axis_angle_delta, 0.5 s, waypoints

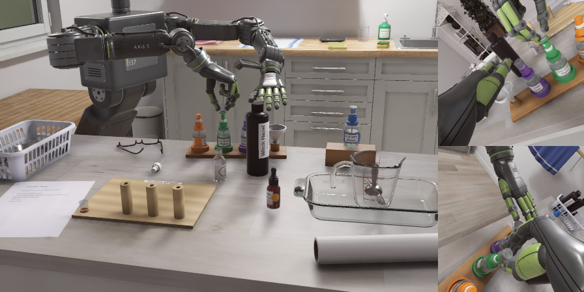R 535 -137 148, 1 7 -100, 66 75 5, 12, tips 14 31 124, 24 59 126, 6 56 125, -10 43 56, -22 41 51. L 600 -9 93, 15 -27 -95, -47 83 -31, 29, tips 56 -104 74, 27 -143 97, 5 -153 102, -17 -145 97, -40 -122 85. Base. Camera 1344 -1300 512, -55 77 -32, 82 57 -3

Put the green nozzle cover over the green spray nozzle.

right position: 0.0 0.0 -1.1; gripper: 0.0; thumb: 0.2 1.2 -0.3; index: -0.1 -0.8 -0.3; middle: 0.0 -0.4 -0.2; ring: 0.0 0.0 0.0; little: 0.0 0.0 0.0
left position: 0.0 0.0 0.0; gripper: 2.9; thumb: 0.1 0.0 0.0; middle: 0.0 0.1 0.0; ring: 0.0 0.0 0.1
base: 0.0 0.0 0.0
